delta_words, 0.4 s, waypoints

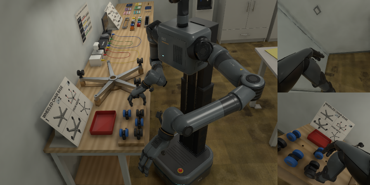R -89 921 1103, -1 100 -6, -100 0 7, 67, tips 17 5 123, 27 88 125, 6 89 124, -13 40 67. L -12 788 562, 0 100 0, 81 0 59, 96, tips 17 13 122, 29 -106 123, 6 -107 125, -18 -107 121. Base. Camera 1032, -5 60 80, 100 9 0

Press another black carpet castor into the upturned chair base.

R right 11 down 14 near 11 tipaway 0 close 1t500500500i500500500m500501500r500500500 L right 0 B500500500
